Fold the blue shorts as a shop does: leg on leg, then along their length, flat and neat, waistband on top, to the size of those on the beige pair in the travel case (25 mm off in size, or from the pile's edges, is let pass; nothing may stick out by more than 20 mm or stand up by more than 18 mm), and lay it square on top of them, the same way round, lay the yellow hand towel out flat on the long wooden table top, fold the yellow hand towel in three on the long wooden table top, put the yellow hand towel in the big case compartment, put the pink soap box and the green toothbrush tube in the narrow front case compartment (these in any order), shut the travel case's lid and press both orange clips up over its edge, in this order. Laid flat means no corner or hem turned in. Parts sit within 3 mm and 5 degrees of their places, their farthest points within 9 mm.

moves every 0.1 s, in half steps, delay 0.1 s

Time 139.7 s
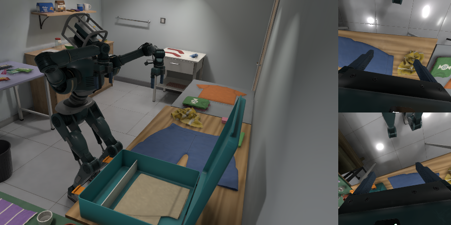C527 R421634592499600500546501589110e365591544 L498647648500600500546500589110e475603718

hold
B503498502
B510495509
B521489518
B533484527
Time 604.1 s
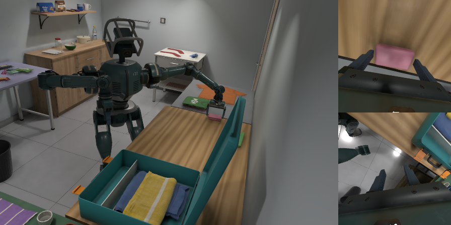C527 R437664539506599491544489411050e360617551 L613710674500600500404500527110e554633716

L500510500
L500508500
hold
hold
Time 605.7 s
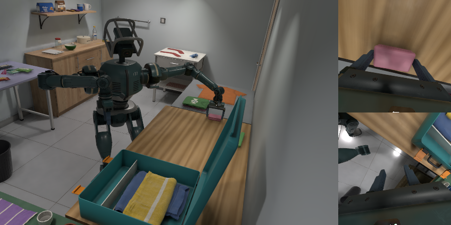C527 R437664539506599491544489411050e360617551 L612712675500600500404500527102e554633716

L500500500500500500496
hold
L500500500500500500496
hold
L500500500500500500496
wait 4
L500490500
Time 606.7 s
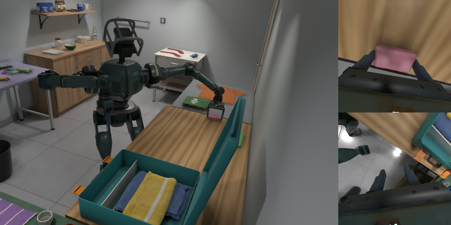C527 R437664539506599491544489411050e360617551 L612712675500600500404500527099e554633716

L498476499
L495460497
L493450493
L491448492500502500500
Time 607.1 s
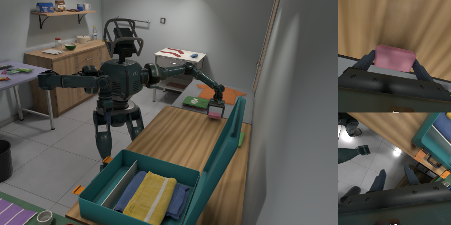C527 R437664539506599491544489411050e360617551 L612707674500600500404500527099e554632717

L487450487500506500500e490502513
L477452476500512500500
L467452466500518500500
L454452453502522501500
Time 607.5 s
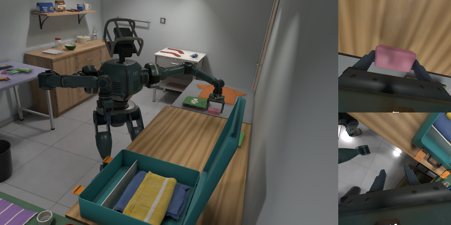C527 R437664539506599491544489411050e360617551 L608696670500600500405500533099e552632719

L446452443499522502500
L437454434499520502500
L433456426500520500500
L429458421500520500500
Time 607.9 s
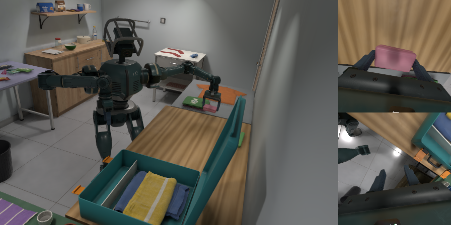C527 R437664539506599491544489411050e360617551 L596686658500600500412500547099e552631719

L427462420499522502500
L424468421499522502500
L425474424499522502500
L429480428500522500500
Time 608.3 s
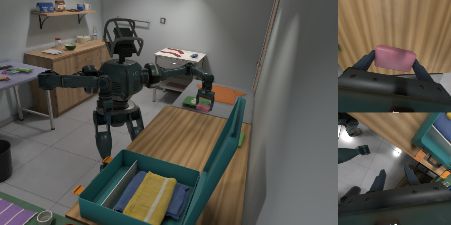C527 R437664539506599491544489411050e360617551 L581679642500600500420500560099e556632714

L431484429500526500500
L430488431502528501500
L428488433499530502500
L427490432499530502500
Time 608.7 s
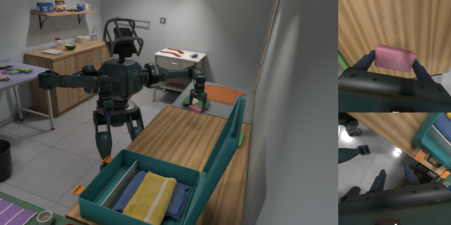C527 R437664539506599491544489411050e360617551 L566676627500600501433500574099e562635702

L424490433499532502500e527510421
L423490430500532500500e525506412
L422492431500530500500e520504407
L422494431500530500500e514502403
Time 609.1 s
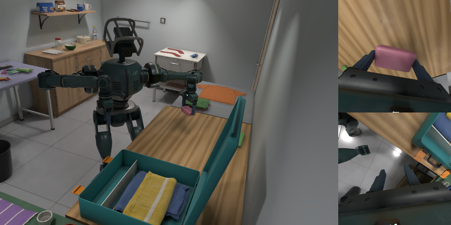C527 R437664539506599491544489411050e360616551 L550674613500600500451500587099e568637686

L422494431499532502500e504506397
L422492431499532502500e497504393
L422496431499530502500e490502393
L424498433500530500500e486496400
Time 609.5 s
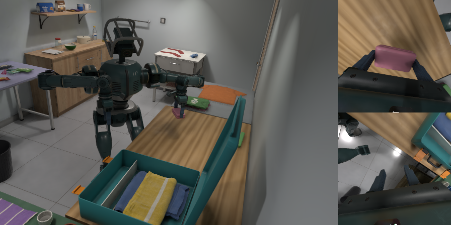C527 R437664539506599491544489411050e360617551 L534672599500600501472499596099e569638664

Re500502500 L426498434500530500500e478484405
L426498434499530502500e472480408
L426498436497530501500
L426500436497530501500
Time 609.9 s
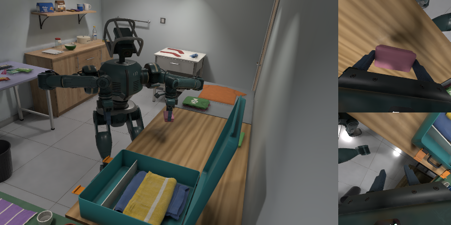C527 R437664539506599491544489411050e360617551 L518672585500600501494499600099e565636644

L428502437500530500500e455484416
L429502436500528500500e453470424
L431500437500528500500
L430502438499528502500
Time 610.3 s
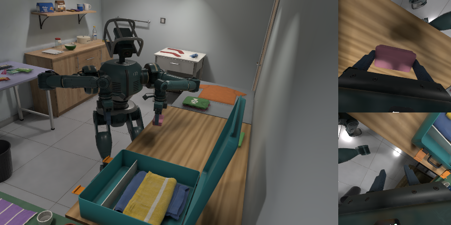C527 R437664539506599491544489411050e360617551 L503673571500600501515499599099e555632626

L432504439497528501500
L444504449497524501500
L461502464498518499500
L480502483
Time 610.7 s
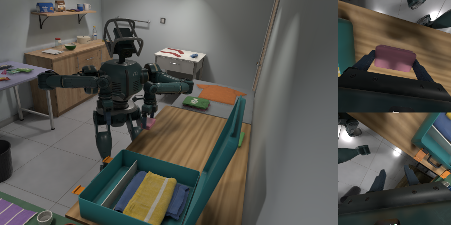C527 R437664539506599491544489411050e360617551 L490673560500600500533500594099e544631613

L494500494500502500500
hold
hold
hold
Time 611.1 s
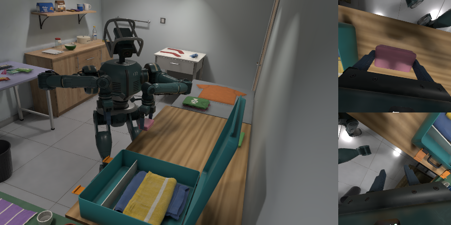C527 R437664539506599491544489411050e360617551 L489674559500600500535500594099e541631611

B503497500
B508492500
L498500499 B514486500
B519481500
B524476500
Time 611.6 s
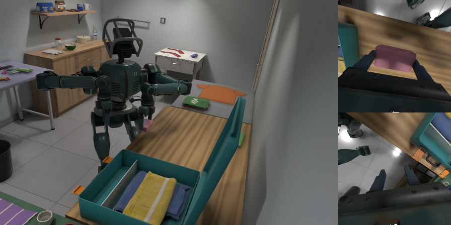C527 R436664535506599491544489411050e358617547 L487673555500600500535500594099e540631607

B528472500
B532468500
B534466499
B536464499
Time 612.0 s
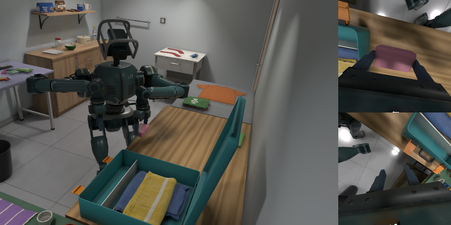C527 R431664520506599491544489411050e353617532 L482674540500600500535500594099e534631592

B538462500
B538462500
B537463500
B536464499
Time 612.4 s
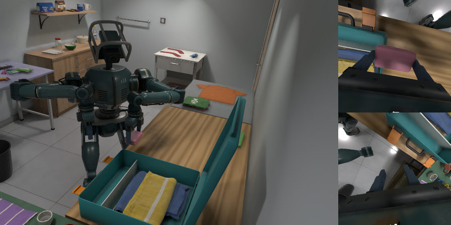C527 R423664499506599491544489411050e346617512 L474674519500600500535500594099e527631571

B534466500
B531469500
B526474500
B522478500
